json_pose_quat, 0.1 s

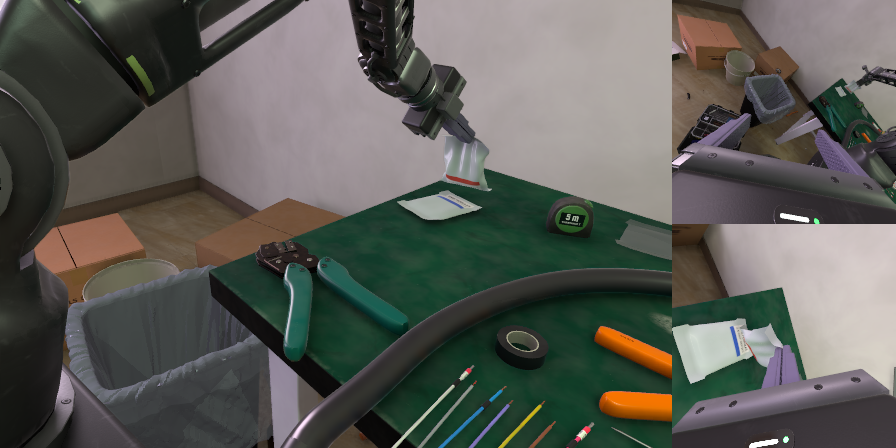R 94 -955 906, -21 -78 -59, -14 -57 81, 1. L 372 38 1034, 12 -78 -61, -82 -42 38, 110. Camera -232 -154 1137, 55 -70 -45, -78 -62 2
{"right": {"position": [0.094, -0.955, 0.906], "rotation": [0.451, 0.883, -0.112, -0.062], "gripper": 0.001}, "left": {"position": [0.372, 0.038, 1.034], "rotation": [0.360, 0.805, -0.399, 0.253], "gripper": 0.110}}

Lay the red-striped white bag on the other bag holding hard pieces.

{"right": {"position": [0.106, -0.972, 0.893], "rotation": [0.443, 0.884, -0.129, -0.067], "gripper": 0.000}, "left": {"position": [0.372, 0.038, 1.033]}}
